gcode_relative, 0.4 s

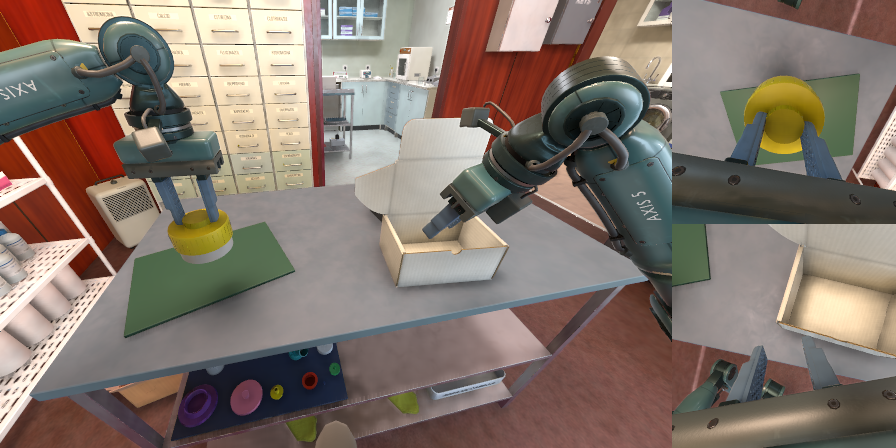R 436 -167 187, 38 27 -88, 57 -82 -1, 40. L 447 222 200, 0 1 -100, -17 99 1, 39. Base. Head 0 34. Camera 118 0 407, 83 0 -57, 0 -100 0

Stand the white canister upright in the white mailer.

T2 G91 G1 X0.0 Y0.0 Z0.0 A0.0 B0.0 C0.0 S0.6
M100 (base) 1.1 -16.5 0.4
